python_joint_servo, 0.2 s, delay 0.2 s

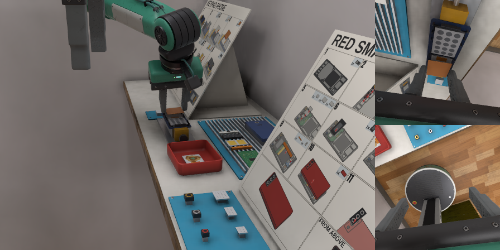R joints 50 43 -74 133 -120 100 -96, 368 -146 256, 0 0 -100, 0 -100 0, 110. L joints 30 34 -64 95 28 -105 -25, 469 266 57, -5 46 -89, -98 -19 -5, 38. Torso joints 846. Camera 482 -724 356, 2 94 -33, 100 -2 0
right.servo_j([0.874, 0.749, -1.298, 2.329, -2.090, 1.741, -1.677])
right.gripper.move(0.110)
left.servo_j([0.524, 0.587, -1.120, 1.663, 0.484, -1.833, -0.442])
left.gripper.move(0.038)
torso.move(0.846)

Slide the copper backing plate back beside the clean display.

left.servo_j([0.523, 0.586, -1.121, 1.655, 0.481, -1.827, -0.443])
left.gripper.move(0.035)
